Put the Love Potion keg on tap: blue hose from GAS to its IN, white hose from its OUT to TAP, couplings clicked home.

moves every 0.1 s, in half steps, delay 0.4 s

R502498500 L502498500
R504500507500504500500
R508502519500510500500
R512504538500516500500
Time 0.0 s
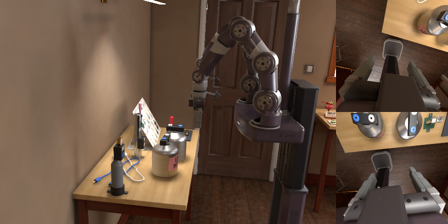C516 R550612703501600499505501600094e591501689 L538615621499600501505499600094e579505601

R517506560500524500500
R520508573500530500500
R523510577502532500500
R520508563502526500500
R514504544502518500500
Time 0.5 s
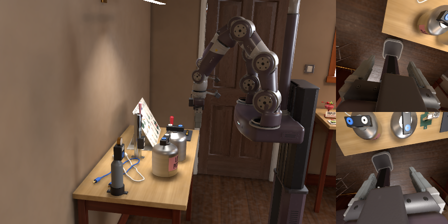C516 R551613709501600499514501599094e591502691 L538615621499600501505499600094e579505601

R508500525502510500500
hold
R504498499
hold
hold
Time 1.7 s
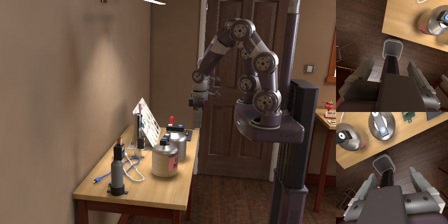C516 R556615726501600499537501593094e590504700 L538615621499600500505500600094e579505602

B504496502
B510489505
R498500502 B518482509
R493504508500500500500 B524476512
B530471515
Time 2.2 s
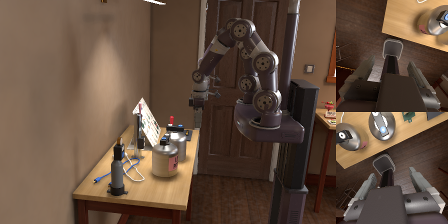C516 R556615725501600499537501593094e590504699 L538615621499600501505500600094e579505602

B536465518
B541461521
B544457523
B546455523
B548453524
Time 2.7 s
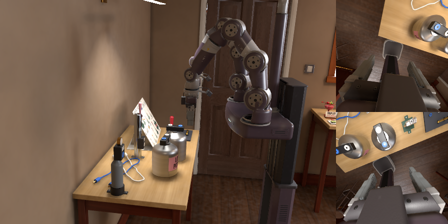C516 R540615735500600499533501594094e578504709 L528615630499600501501499600094e570505611

B549453525
B549453525
L501500496 B548454524
B545457523
B541460521
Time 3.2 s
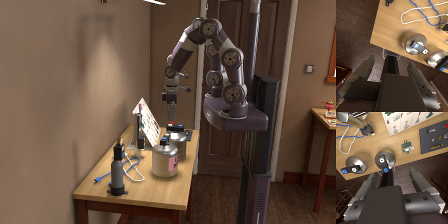C516 R507615752501600499524501597094e548504729 L504615646499600500492500600094e549505630

B537464518
B532469516
B525475513
B519481510
B513487506
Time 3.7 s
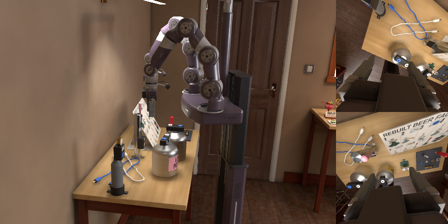C516 R473615766501600499516501599094e515504746 L479615660499600500484500599094e525505648

B506494503
hold
hold
hold
hold
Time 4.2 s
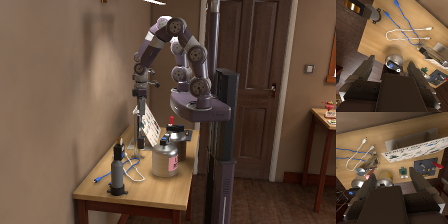C516 R457615772501600499512501599094e498503754 L467615666499600500480500598094e512505657

hold
L487514499498496500495
L476532493498490502489
L461556488497482507500
L446574485496474509495
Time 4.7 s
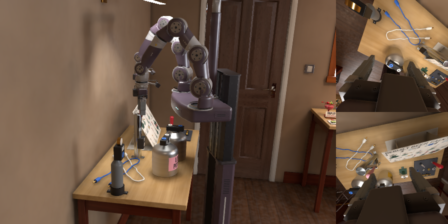C516 R458615771501600499512501599094e497504755 L468615665499600500480499598094e512505657

L435588485494470511500
L429592485492470512495
L430594487493470514500
L431594486491470514494
L433594486491468514500
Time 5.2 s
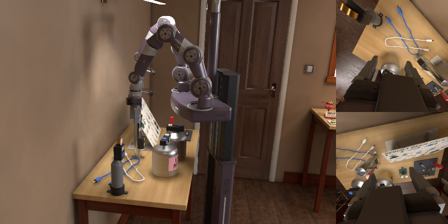C516 R458615771501600499512501599094e497504755 L459627664496600498467501594078e500513659

L435596485491468514495
L437596483490470512500
L435594482490470512495
L435594482491468514500
L436594481491468514494
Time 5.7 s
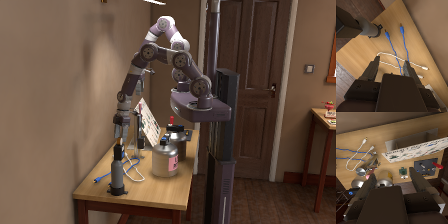C516 R458615771501600499512501599094e498504755 L437655660488598487439503579062e480536662

L438592481490472512500
L445584481490474512495
L460566484494480511500
L475544489496488509500
L489520494497494505500
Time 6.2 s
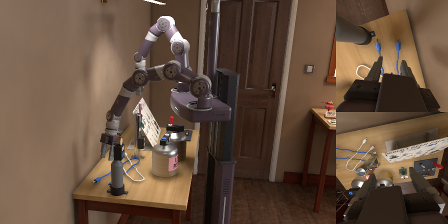C516 R457615771501600499512501599094e498504755 L421679656485596476420503560051e470568664

hold
hold
hold
hold
hold
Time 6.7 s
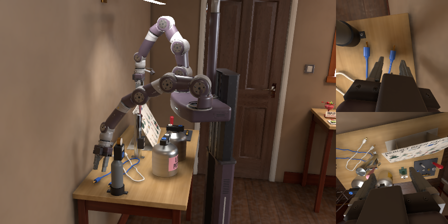C516 R458615771501600499512501599094e498504755 L411695653484593468411501546046e469592664

L503498497
L505496497
L503496497
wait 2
L498524492500500502500
L493548487498500502500
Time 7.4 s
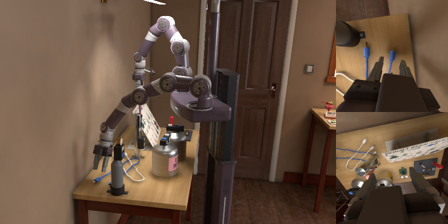C516 R458615771501600499512501599094e498504755 L411695652484593468411500546046e469592664

L493556487498500502500
L496548491
L499532494
L501518496
L502508498
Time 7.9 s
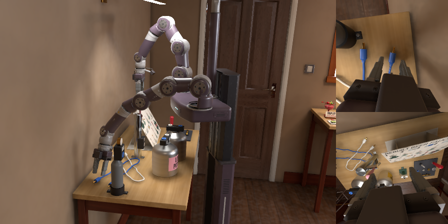C516 R458615771501600499512501599094e498504755 L410700651483593467411500546046e470599663

hold
hold
L502498500500500500460
L504498499500500500460
L504498499500500502460
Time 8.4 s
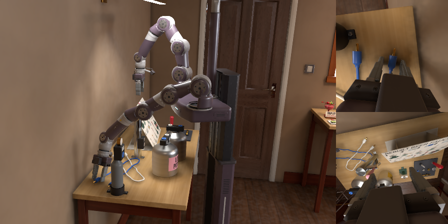C516 R458615771501600499512501599094e498504755 L409708650483593467411500546046e474612662

L502498500500500502480
L502498498500500500500
L503498497
hold
hold
